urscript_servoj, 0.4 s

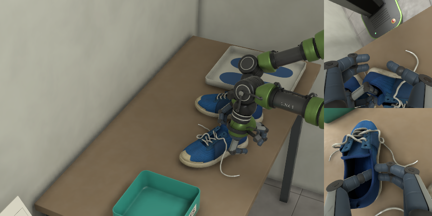R joints -14 12 52 57 -78 12, 497 38 54, 38 55 -74, 82 -57 0, 1, tips 0 -14 127, 12 2 127, -12 6 129. L joints -13 -9 94 -14 -80 -111, 368 127 87, -26 -34 -90, 52 74 -43, 34, tips 0 26 129, 12 -25 131, -12 -25 131. Torso joints 822. Base. Camera 23 1438 1213, 37 -72 -59, -89 -45 -1
servoj([-0.2394, 0.2014, 0.9116, 0.9970, -1.3589, 0.2098]) # right
rq_move(253) # right
set_thumb([0.000, -0.014, 0.127]) # right
set_index([0.012, 0.002, 0.127]) # right
set_middle([-0.012, 0.006, 0.129]) # right
servoj([-0.2223, -0.1545, 1.6334, -0.2444, -1.3972, -1.9387]) # left
rq_move(186) # left
set_thumb([0.000, 0.026, 0.129]) # left
set_index([0.012, -0.025, 0.131]) # left
set_middle([-0.012, -0.025, 0.131]) # left
set_torso([0.822])
set_base([0.000, 0.000, 0.0000])

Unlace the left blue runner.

servoj([-0.2395, 0.2100, 0.8779, 1.0015, -1.3424, 0.1902]) # right
rq_move(255) # right
set_thumb([0.000, 0.000, 0.118]) # right
set_index([0.012, -0.005, 0.124]) # right
set_middle([-0.012, -0.004, 0.124]) # right
servoj([-0.1842, 0.0545, 1.5229, -0.2156, -1.4862, -2.0092]) # left
rq_move(185) # left
set_thumb([0.000, 0.027, 0.129]) # left
set_middle([-0.012, -0.025, 0.130]) # left
set_base([0.000, 0.000, -0.0002])
